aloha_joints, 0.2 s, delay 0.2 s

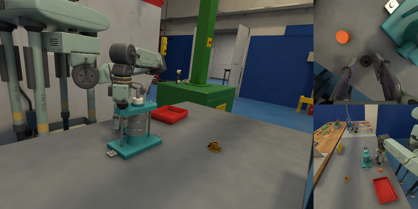R joints -56 99 72 140 70 94 -114, 510 -79 27, 0 0 -100, 47 -88 0, 44. Torso joints 605. Base. Camera 899 -559 273, -44 86 -27, 88 47 7
[-0.983, 1.735, 1.251, 2.437, 1.220, 1.645, -1.988, 0.36, 0.605, 0.000, 0.000, 0.000]

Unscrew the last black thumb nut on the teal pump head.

[-0.983, 1.747, 1.222, 2.426, 1.192, 1.657, -1.982, 0.36, 0.605, 0.000, 0.000, 0.000]
